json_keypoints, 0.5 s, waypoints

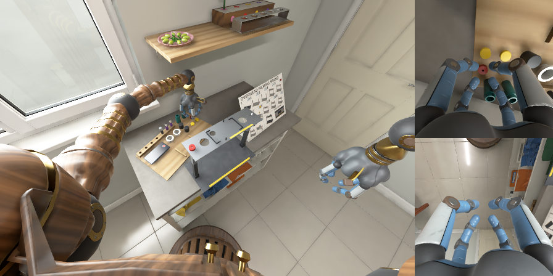R 426 -410 249, 0 0 -100, 100 2 0, 38, tips 0 -29 179, 28 0 179, 0 29 178, -28 0 179. L 862 289 54, -1 0 -100, -87 -49 1, 39, tips 0 29 179, 30 0 179, 0 -29 179, -30 0 179. Base. Camera 111 13 801, 60 13 -79, 21 -98 0
{"right": {"points": [425.7, -409.9, 368.7, 396.9, -410.6, 248.7, 454.8, -409.4, 248.8], "thumb": [0.0, -28.7, 179.0], "index": [28.2, 0.2, 178.5], "middle": [0.0, 28.8, 178.4], "ring": [-28.1, 0.1, 178.9]}, "left": {"points": [863.9, 288.7, 173.8, 836.4, 274.7, 54.1, 888.2, 303.4, 53.5], "thumb": [0.0, 29.4, 179.1], "index": [29.9, -0.3, 178.7], "middle": [-0.2, -29.4, 178.8], "ring": [-29.7, -0.1, 179.0]}, "base": [0.0, 0.0, 0.000]}

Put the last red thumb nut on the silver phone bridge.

{"right": {"points": [425.6, -409.8, 368.8, 396.8, -410.5, 248.7, 454.9, -409.3, 248.8], "thumb": [0.0, -29.0, 179.1], "index": [28.8, 0.2, 178.1], "middle": [0.0, 28.3, 177.8], "ring": [-27.6, 0.1, 178.4]}, "left": {"points": [863.0, 288.4, 171.1, 836.5, 274.9, 51.1, 888.4, 303.3, 51.1], "thumb": [0.0, 29.3, 179.1], "index": [29.3, -0.3, 179.2], "middle": [-0.2, -29.7, 178.9], "ring": [-30.0, -0.1, 179.1]}}
